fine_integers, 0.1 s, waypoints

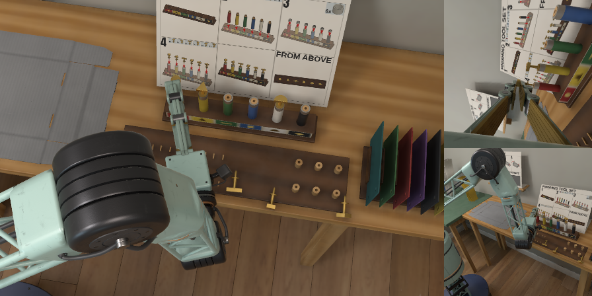R 701 -390 159, 88 48 0, 0 0 -100, 8. Base. Camera 216 -661 1278, 33 11 -94, 31 -95 0
70106,-38971,15863,-14079,8305,-8301,769,0,0,0

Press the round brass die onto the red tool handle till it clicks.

70126,-38902,15361,-14063,8331,-8255,0,10,-66,1
